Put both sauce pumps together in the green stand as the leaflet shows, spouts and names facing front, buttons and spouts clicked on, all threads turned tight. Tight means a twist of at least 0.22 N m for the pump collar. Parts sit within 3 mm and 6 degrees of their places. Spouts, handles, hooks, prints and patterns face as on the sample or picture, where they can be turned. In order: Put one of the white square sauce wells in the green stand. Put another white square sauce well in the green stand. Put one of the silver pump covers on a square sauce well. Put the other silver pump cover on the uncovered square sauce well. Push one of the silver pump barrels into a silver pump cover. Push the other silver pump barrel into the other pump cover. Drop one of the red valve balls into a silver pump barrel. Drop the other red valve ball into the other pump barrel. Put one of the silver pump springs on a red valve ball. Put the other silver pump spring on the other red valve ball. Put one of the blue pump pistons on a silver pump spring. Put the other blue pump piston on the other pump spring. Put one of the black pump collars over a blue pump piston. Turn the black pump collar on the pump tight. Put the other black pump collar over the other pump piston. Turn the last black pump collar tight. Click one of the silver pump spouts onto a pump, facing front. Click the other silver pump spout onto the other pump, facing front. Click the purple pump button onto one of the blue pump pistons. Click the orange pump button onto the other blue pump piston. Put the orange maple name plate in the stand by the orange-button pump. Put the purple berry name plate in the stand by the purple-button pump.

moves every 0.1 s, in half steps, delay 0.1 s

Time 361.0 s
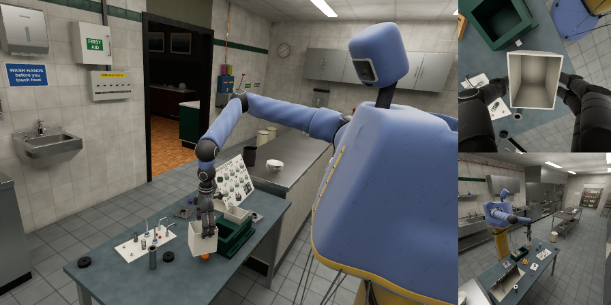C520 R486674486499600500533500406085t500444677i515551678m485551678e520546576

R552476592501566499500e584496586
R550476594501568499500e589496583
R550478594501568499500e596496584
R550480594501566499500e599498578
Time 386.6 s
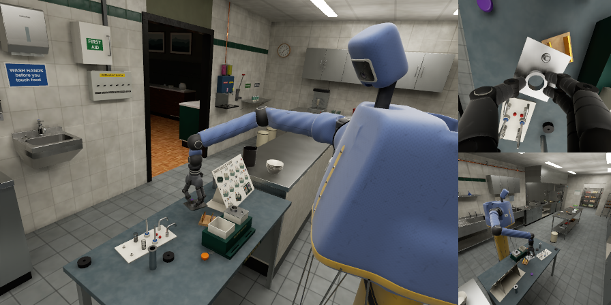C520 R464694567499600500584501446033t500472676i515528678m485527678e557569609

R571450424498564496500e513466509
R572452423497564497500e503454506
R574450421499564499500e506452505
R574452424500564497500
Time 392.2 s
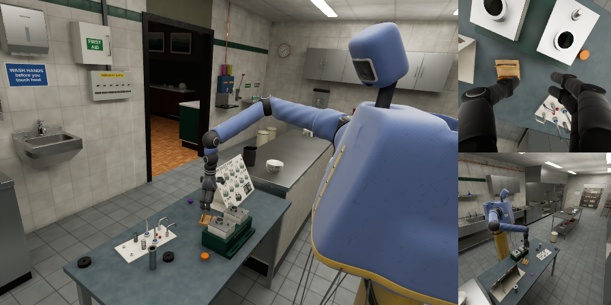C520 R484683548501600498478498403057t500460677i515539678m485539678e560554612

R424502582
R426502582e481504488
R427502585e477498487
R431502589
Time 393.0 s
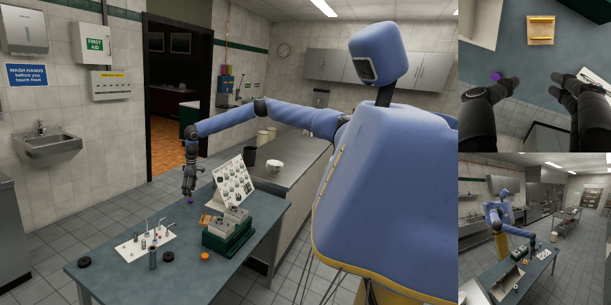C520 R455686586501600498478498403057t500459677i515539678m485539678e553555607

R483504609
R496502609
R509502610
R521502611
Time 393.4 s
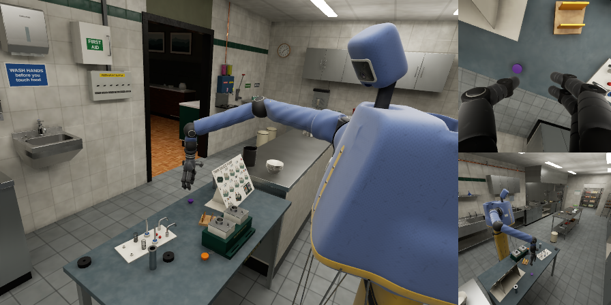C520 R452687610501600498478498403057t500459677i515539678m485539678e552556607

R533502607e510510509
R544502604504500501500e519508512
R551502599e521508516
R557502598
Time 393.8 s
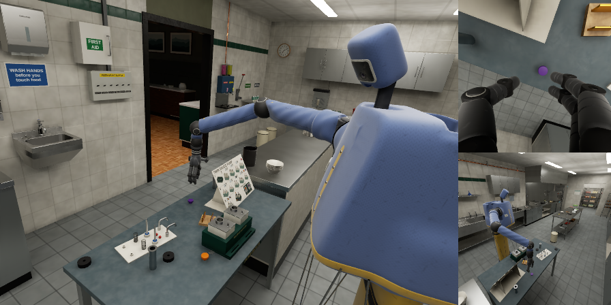C520 R459689633500600499478499403057t500459677i515539678m485539678e556557609

R562502596
R566502594
R564502593
R563500594
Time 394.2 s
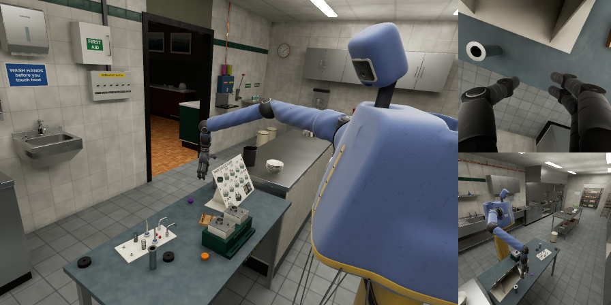C520 R471690654500600499478499402057t500459677i515539678m485539678e564558614

R563500592e512532505
R560500589e504536501
R558502582
R544500561
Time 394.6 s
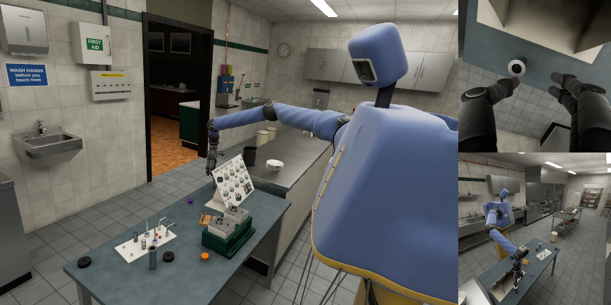C520 R484691674500600499478499402057t500459677i515539678m485539678e570562617

R530496541
R515496516
hold
hold
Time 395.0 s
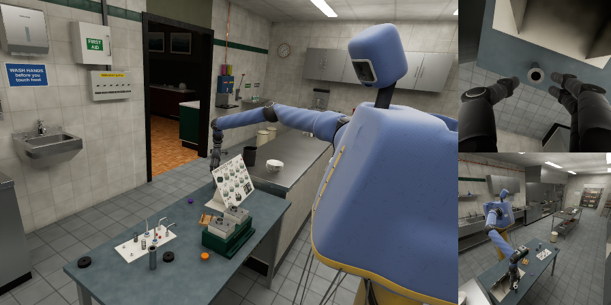C520 R489692682500600499478499403057t500459677i515539678m485539678e571564617

hold
R503516497
R503536497t500506499i500495499m500495499
R503550494t500502500i500497500m500498500
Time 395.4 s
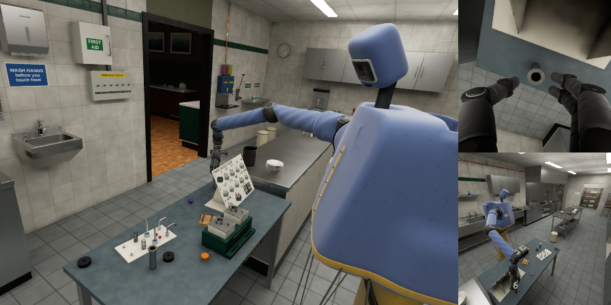C520 R489694682500600500478500403057t500460677i515539678m485539678e570564617

R501550496t500508499i500494499m500494499
R501538496t500499500i500500501m500501500
R504524496i500501500m500501500
hold
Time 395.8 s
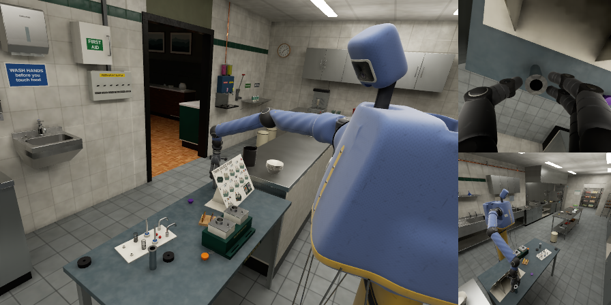C520 R489704682500600499478499403049t500464676i515535678m485535678e567572614

R504500496i500501500
hold
hold
Rt500504500i500495500m500496500
hold
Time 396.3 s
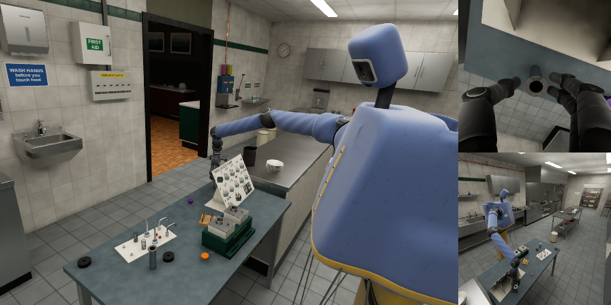C520 R489705682500600500478500403052t500462676i515537678m485536678e567573614

Rt500504500i500495500m500496500
Rt500504500i500495500m500496500
Rt500504500i500495500m500496500
Rt500504500i500495500m500496500
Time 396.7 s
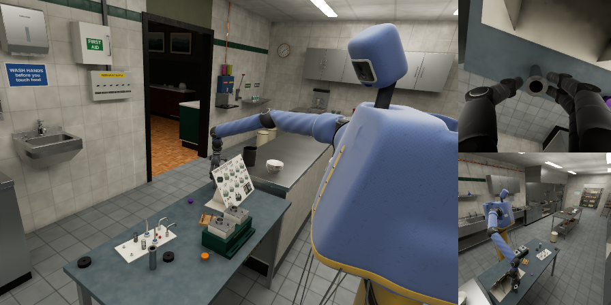C520 R489705682500600500478500403040t500468676i515530678m485531678e567573614

Rt500504500i500495500m500496500
Rt500504500i500495500m500496500
Rt500504500i500495500m500496500
Rt500504500i500495500m500496500
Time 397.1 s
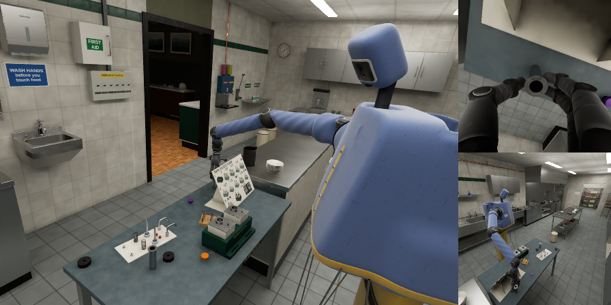C520 R489705682500600500478500403031t500472676i515525678m485527678e567573614

Rt500504501i500495500m500496501
Rt500499501i500501500m500496501
Rt500498500i500501499m500495500
Rt500501500i500499500m500499500
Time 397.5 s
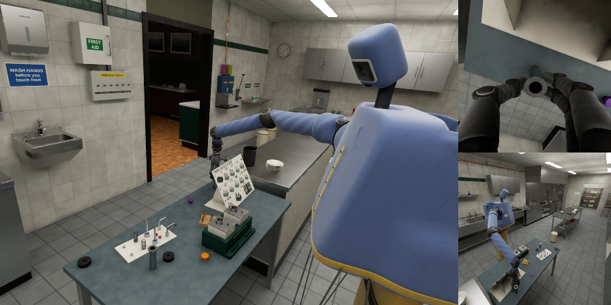C520 R489705682500600500478500403025t500475677i515522678m485523679e567573614

Rt500510497i500492498m500494498
Rt500517494i500487496m500490496
Rt500516494i500487495m500488495
Ri500486496
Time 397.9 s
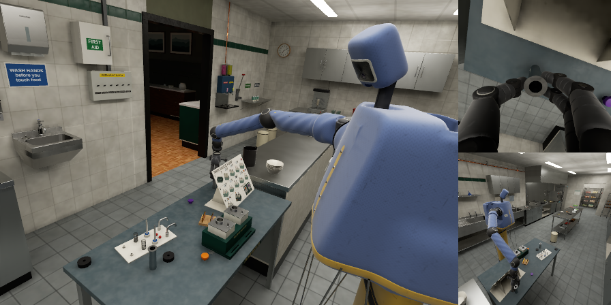C520 R489705682500600500478500403022t500477676i515521678m485520678e567573614

Rt500515495i500486496
Rt500516494m500489496
Ri500486495
Rt500517494m500488496
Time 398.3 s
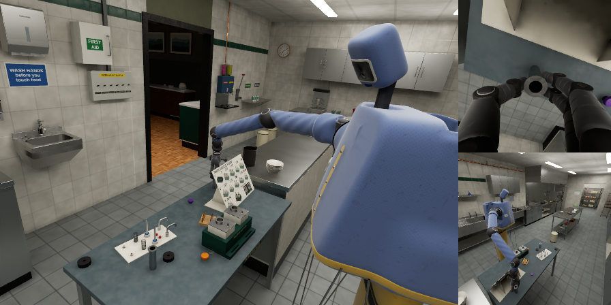C520 R489705682500600500478500403021t500477676i515521678m485519677e567573614

Ri500485495
R505494494i500485494
Rt500518493i500484494m500487495
hold
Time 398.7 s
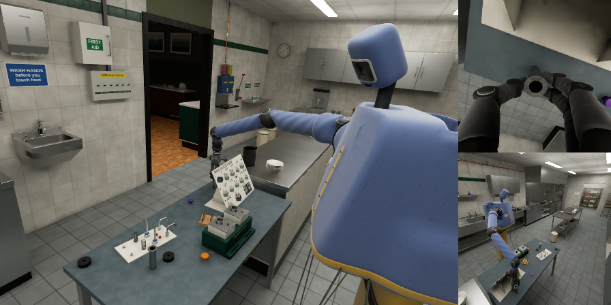C520 R489705682500600500478500403020t500477676i515521678m485519678e567573614

hold
R503474494t500519493i500483494m500486495
R501450490t500519492i500483493
R493424478t500520492i500482493m500485495
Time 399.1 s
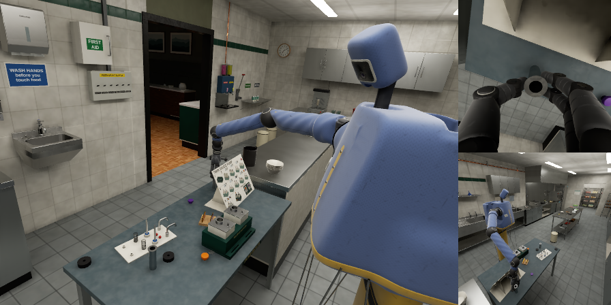C520 R489703681500600500478500402020t500477676i515520678m485519678e568572615

R484412456e500452506
R468424431e494458500
R457444410i500489496m500482493
R449466401499502499500t500520492i500493498m500480492
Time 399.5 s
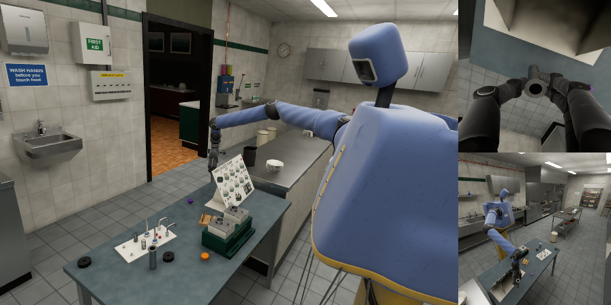C520 R484688671499600500478500403018t500478676i515513675m485523679e573560618

R448474399i500497499m500477491
R448478397499502499500e464494483
R451478396500502500500
R451476394
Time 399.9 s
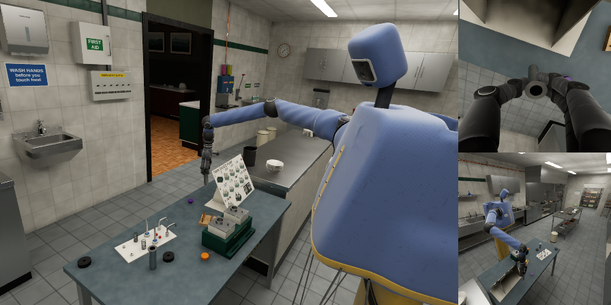C520 R473683651500600500476500403016t500479676i515511675m485524679e571556617

R455476395m500476490
R462474393
R470474390499502499500e470490486
R484472389e477486487
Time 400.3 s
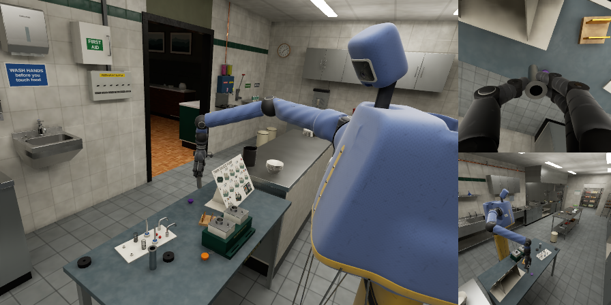C520 R464679629500600501476501403016t500479676i515511675m485524679e567555615

R497472387e493488496
R518472387499502501500i500499500m500475490e510494504
R534468393e519494509
R553470400499502499500e526492513
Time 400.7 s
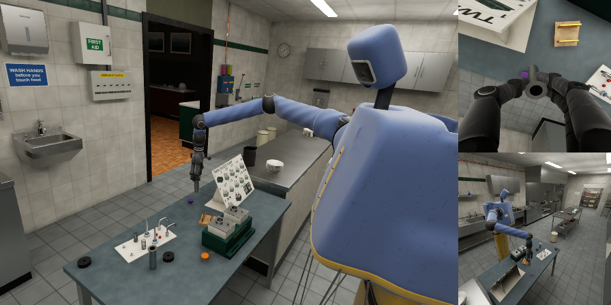C520 R464674606499600501474501403016t500479676i515511675m485524679e566551615

R563472406499502499500e532494515
R576478415499502499500e541496518
R585476423e548482519
R594476431499502499500e549472517
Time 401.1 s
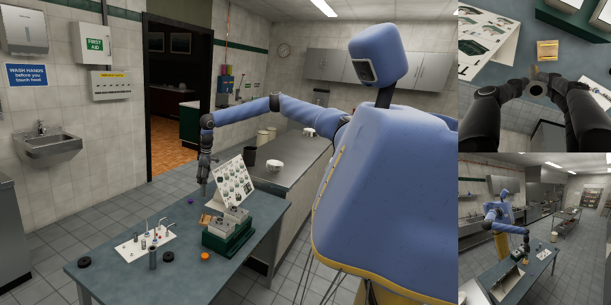C520 R478669587499600501473501404016t500479676i515511675m485524679e574548618

R599476435497502497500e553480518
R599476438e558492520
R599480438e556502518
R597478440499502499500i500499500m500474489e553502516
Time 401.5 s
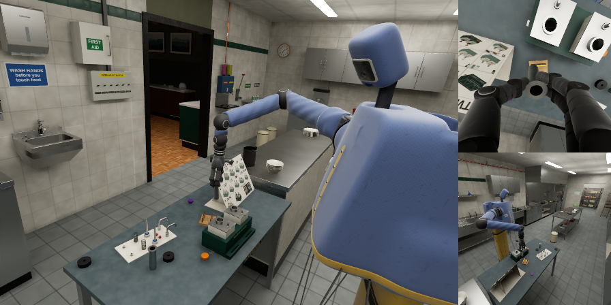C520 R498665573499600501472501404016t500479676i515511675m485524679e586544622

R597480440e552500514
R595482440e552502514
R586490446e540506509
R559506464
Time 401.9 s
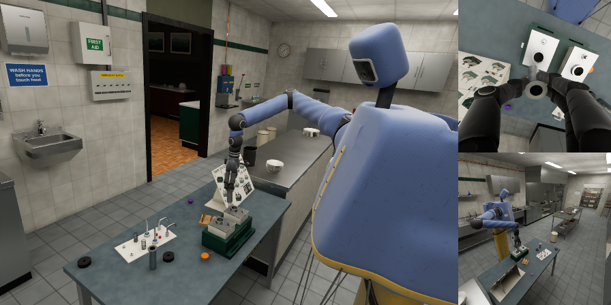C520 R517661561499600501471500404016t500479676i515512676m485524679e596543625

R527522482
R510520492
R503506497499502499500
hold
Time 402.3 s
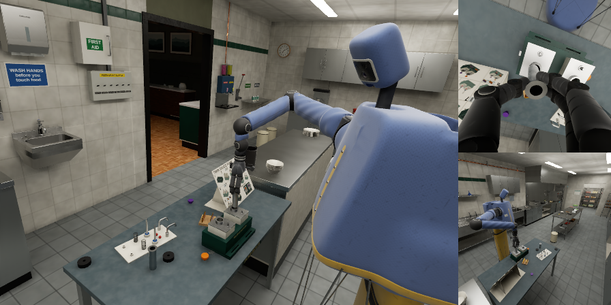C520 R523665558500600500471500404016t500479676i515512676m485524679e598545626

R503494497500500500500i500500501m500474488
R504496496502500504500
R511502494503500521500e559506513
R519506493504498541500e617524522
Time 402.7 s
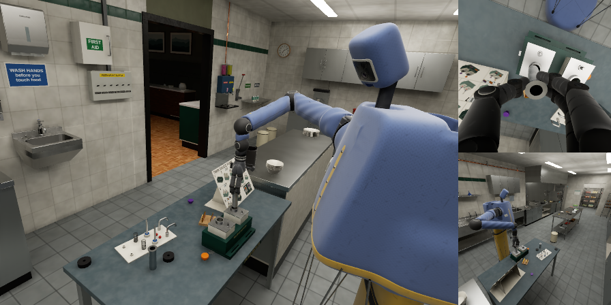C520 R523666558495600501470499405017t500479676i515512677m485524678e603546627

R528508493504498552500e654540523
R532508491505500551500e652550516
R532510488508500542500e633554507
R522506490507500525500
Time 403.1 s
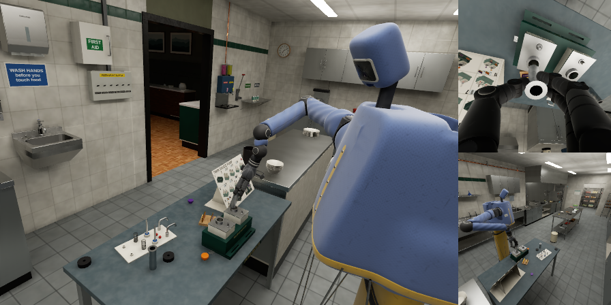C520 R528668557465594504472494404017t500479676i515512677m485524678e623552630

R508502494
R503502494
R505500494
R510500495
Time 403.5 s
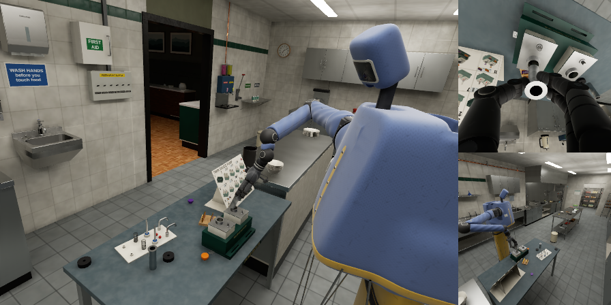C520 R529669556459591506473494404017t500479676i515512677m485524678e632556630

R510500495
R510500495
R505500494
R497500497497500494500
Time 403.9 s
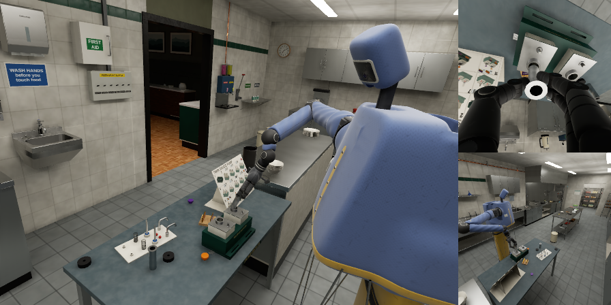C520 R531670556458591506473494404017t500479676i515513677m485524678e634557630

R486498501495500485500
R478498504495500479500
R472500504493500475500
R471504506492500474500
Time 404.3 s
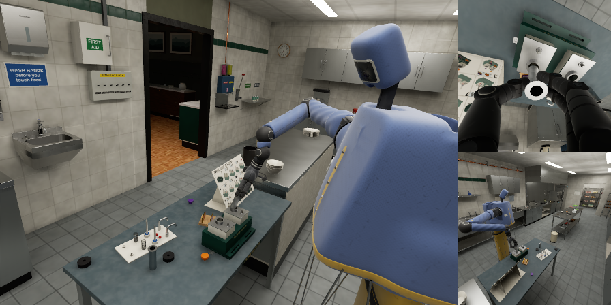C520 R529669557468595503472493404016t500480675i515513677m485524678e627554630

R473506506493500475500t500517494i500499499m500475491
R482506502496500483500
hold
Rm500474490
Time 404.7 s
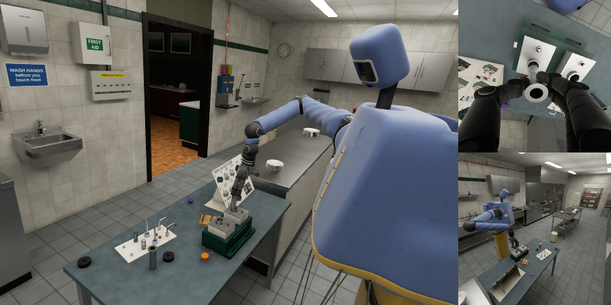C520 R524669558481598499471493405016t500480675i515512676m485524678e615551629

hold
R503504497
R501492496
R501480496
